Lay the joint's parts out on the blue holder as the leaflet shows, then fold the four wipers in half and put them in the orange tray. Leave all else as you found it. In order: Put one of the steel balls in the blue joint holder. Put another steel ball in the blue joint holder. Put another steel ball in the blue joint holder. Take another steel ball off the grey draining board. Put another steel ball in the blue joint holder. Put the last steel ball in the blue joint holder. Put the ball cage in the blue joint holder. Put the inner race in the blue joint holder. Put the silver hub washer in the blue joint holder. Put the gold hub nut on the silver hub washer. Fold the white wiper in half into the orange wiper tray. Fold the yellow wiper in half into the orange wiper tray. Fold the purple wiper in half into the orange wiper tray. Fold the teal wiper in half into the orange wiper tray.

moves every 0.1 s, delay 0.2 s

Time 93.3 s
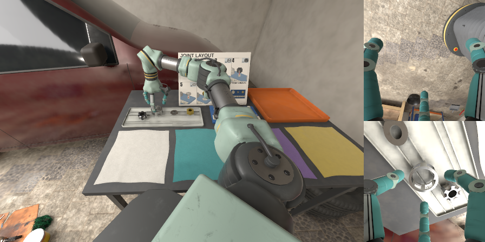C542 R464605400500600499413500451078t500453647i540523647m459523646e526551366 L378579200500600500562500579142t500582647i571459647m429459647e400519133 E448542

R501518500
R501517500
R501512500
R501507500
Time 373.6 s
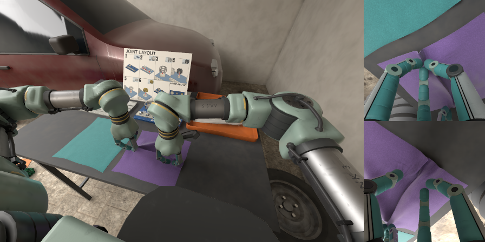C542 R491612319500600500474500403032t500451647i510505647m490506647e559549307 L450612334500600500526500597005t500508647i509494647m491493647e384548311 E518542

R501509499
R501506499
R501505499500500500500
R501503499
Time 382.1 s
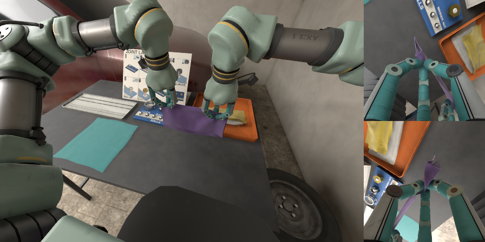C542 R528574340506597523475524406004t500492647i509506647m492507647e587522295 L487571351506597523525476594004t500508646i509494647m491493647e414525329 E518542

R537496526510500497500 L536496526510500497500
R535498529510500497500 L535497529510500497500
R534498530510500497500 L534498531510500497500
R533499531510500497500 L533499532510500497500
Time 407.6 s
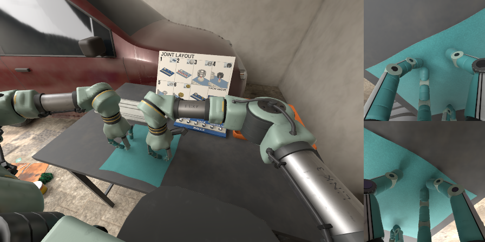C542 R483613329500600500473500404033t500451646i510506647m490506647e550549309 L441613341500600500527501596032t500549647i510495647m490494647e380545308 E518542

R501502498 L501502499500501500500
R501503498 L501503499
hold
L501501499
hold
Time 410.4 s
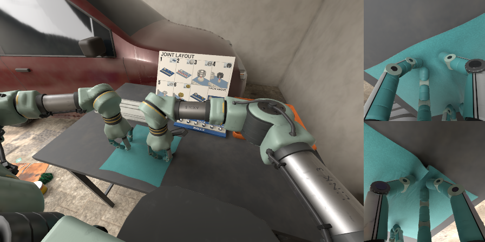C542 R483614329499600500473500404017t500474647i510506647m490506647e551550309 L442614342500600499527501596023t500536647i510494647m490494647e381546309 E518542

hold
hold
hold
hold
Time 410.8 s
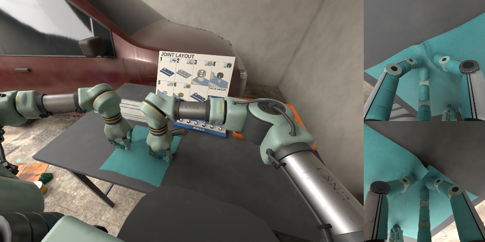C542 R483614329499600500473500404017t500474647i510506647m490506647e551550309 L442614342500600500527501596017t500527647i510494647m490494647e381546309 E518542

hold
hold
hold
L500500499499500500500
L501500499498500500500
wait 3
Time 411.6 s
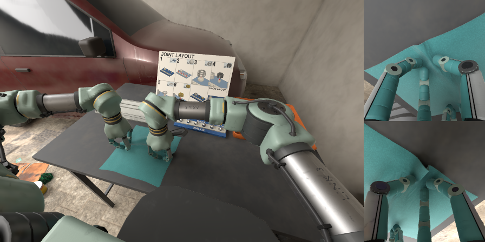C542 R483614329499600500473500404017t500474647i511506647m490506647e551550309 L442614342500600498527502596016t500525647i510494647m490494647e381546309 E518542

Lt500490500
hold
hold
hold
hold
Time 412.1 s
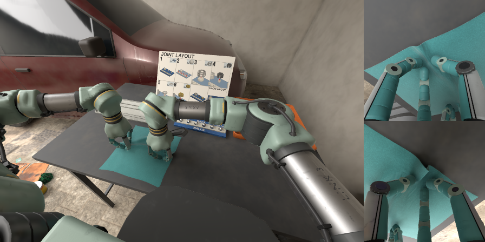C542 R483614329499600500473500404017t500474647i511506647m490506647e551550309 L442614342500600498527502596013t500521647i510494647m490494647e381545309 E518542

hold
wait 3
Lt500487498i499501500m501501500
hold
hold
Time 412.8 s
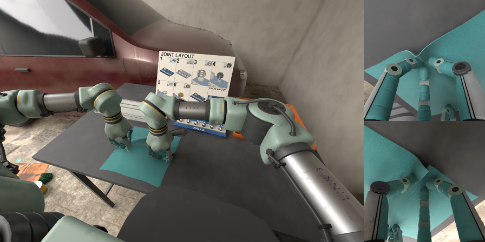C542 R483614329499600500473500404017t500474647i511506647m490506647e551550309 L442614342500600498528502596011t500517647i510494647m490494647e381545309 E518542

Lt500494498
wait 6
L499500498
L499499498
hold
L500498498
L500498498501500500500
L500497499
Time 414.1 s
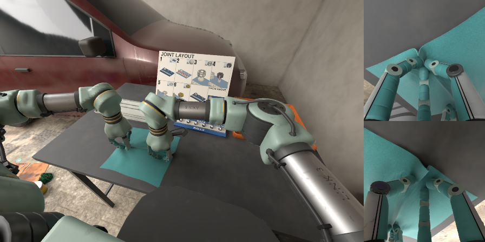C542 R483614329499600500473500404017t500474647i511506647m490506647e551550309 L442614342500600498528502596005t500509647i509494647m491494647e381545309 E518542

L500496499
L501495499
L501494499
L501493499
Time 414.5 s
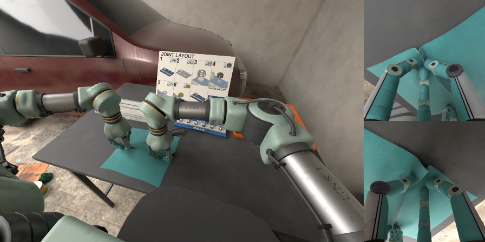C542 R483614329499600500473500404017t500474647i511506647m490506647e551550309 L441614342500600499528501596005t500509647i509494648m491494647e381545309 E518542

L501492499
L500491499501500500500
L500490499
L500490498
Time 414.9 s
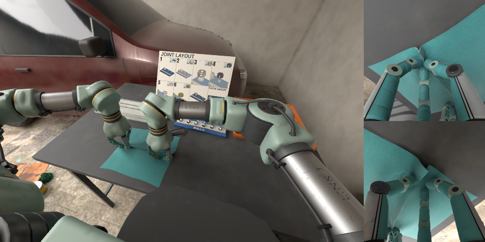C542 R483614329499600500473500404017t500474647i511506647m490506647e551550309 L442612341500600499528501596005t500508647i509494648m491494647e381545309 E518542

L501491498
hold
L501496499
hold
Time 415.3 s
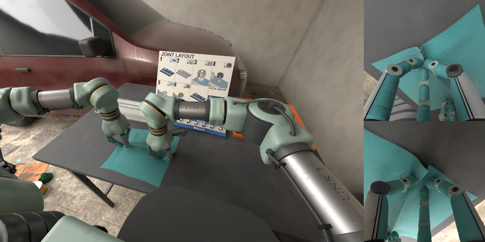C542 R483614329499600500473500404017t500474647i511506647m490506647e551550309 L442609341500600499527501596005t500508647i509494648m490494647e380544308 E518542

hold
hold
Rt500511500
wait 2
R500501497499500500500 L500498499
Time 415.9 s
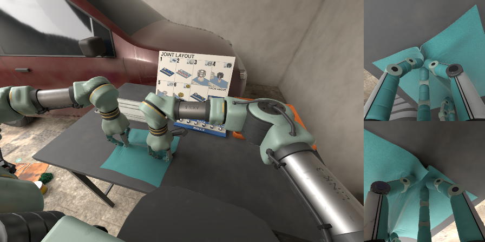C542 R483614329499600500473500404017t500475647i511506647m490506647e551550309 L442609341500600499528501596005t500508647i509494648m490494647e380544308 E518542

hold
hold
hold
hold
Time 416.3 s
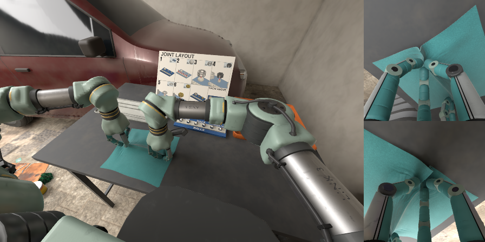C542 R483614329500600500473500404012t500482648i511506647m490506647e551550308 L442609341500600499528501596005t500508647i509494648m491494647e380544308 E518542

hold
hold
Rt500514497i498499500m502499500
hold
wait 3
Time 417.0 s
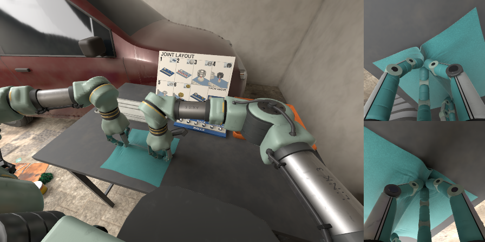C542 R483614329500600500473500404006t500490647i510506647m491506647e551550309 L442608341500600499528501596005t500508647i509494648m490494647e380544308 E518542

hold
hold
hold
hold
Rt500511494
hold
hold
hold
R501501497
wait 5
R501500497
hold
R501499497
hold
R500498498
R500497498
hold
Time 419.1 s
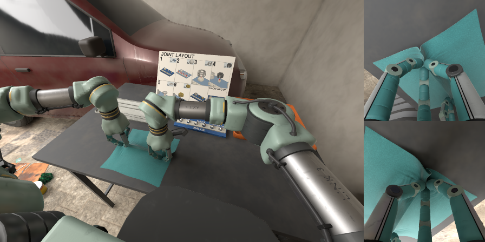C542 R483614329499600500473500404004t500493645i509508648m491508648e551550309 L442609341500600499528501596005t500508647i509494648m490494647e380544308 E518542

R501496499
R501495499
hold
Ri499497499
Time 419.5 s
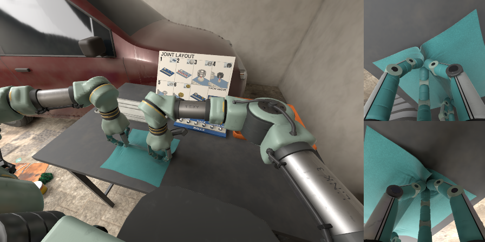C542 R483614329500600499473499404004t500494645i509508648m491508648e551550309 L442609341500600499528501596005t500508647i509494648m490494647e380544308 E518542

hold
Rm501498499
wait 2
Rt500487501i501499499m499499499
Rt500488500
Rt500487501
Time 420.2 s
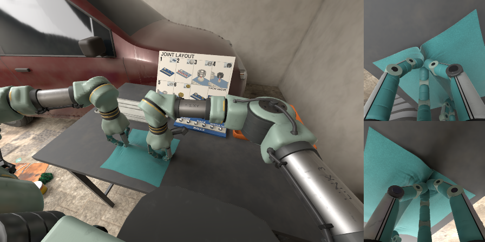C542 R483613329500600499473499404001t500498643i509507648m491507648e551549309 L442609341500600499528501596005t500508647i509494648m491494647e380544308 E518542

Rt500483503
Rt500482503
Rt500481502
Rt500483501
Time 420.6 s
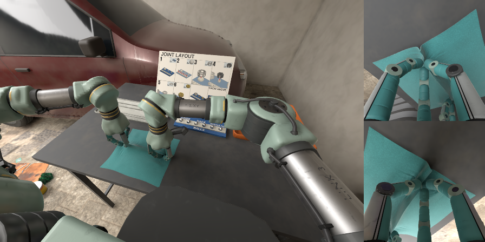C542 R483613329500600499473499404011t500483644i510506647m490506647e551549309 L442609341500600499528501596005t500508647i509494648m491494647e380544308 E518542

hold
hold
hold
hold
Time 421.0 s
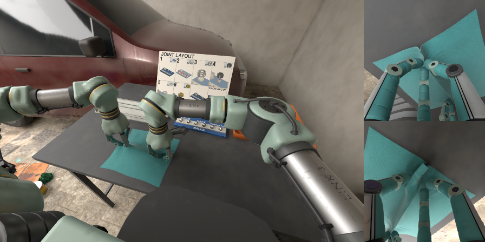C542 R483613329500600499473499404026t500461647i510506647m490506647e551549309 L442609341500600499528501596005t500508647i509494648m491494647e380544308 E518542

R499493497
R497489497
R490487496501500499500
R485491495
R485497496
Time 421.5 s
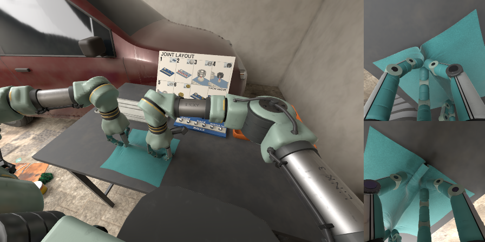C542 R483611328500600499473499404027t500459647i510506647m490506647e551548308 L442609341500600499528501596005t500508647i509494648m491494647e380544308 E518542

R489504497500500500500
R494508497
R498510498
R500508498
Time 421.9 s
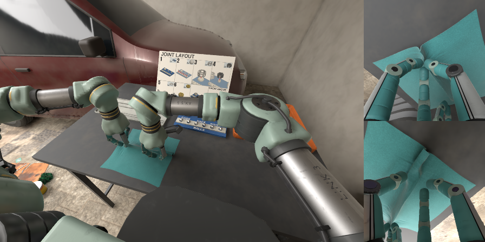C542 R478610327501600500473500404027t500459647i510506647m490506647e546547308 L442609341500600499528501596005t500508647i509494648m491494647e381544308 E518542

R500507498
R500505498
R500503498
R501501499
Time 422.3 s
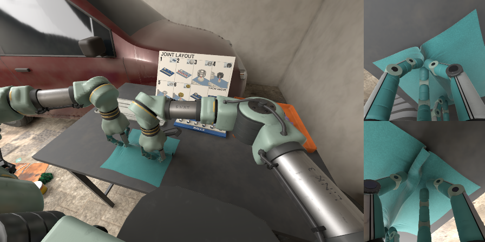C542 R477613327500600500473500404027t500459647i510506647m490506647e545549308 L442609341500600499528501596005t500508647i509494648m491494647e380544308 E518542

hold
hold
Rt500516500
hold
Rt500516500
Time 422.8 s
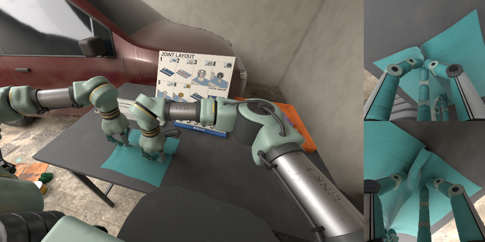C542 R477614327500600500473500404027t500459647i510506647m490506647e545550308 L442609341500600499528501596005t500508647i509494648m491494647e380544308 E518542

hold
hold
hold
hold
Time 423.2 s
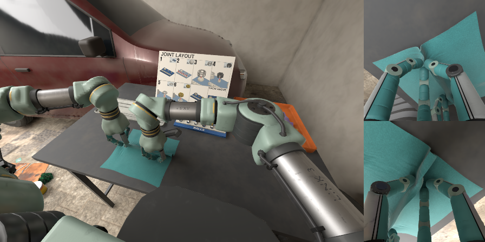C542 R477614328500600500473500404018t500473648i510506647m490506647e545550308 L442609341500600499528501596005t500508647i509494648m491494647e380544308 E518542

hold
hold
Rt500512499
hold
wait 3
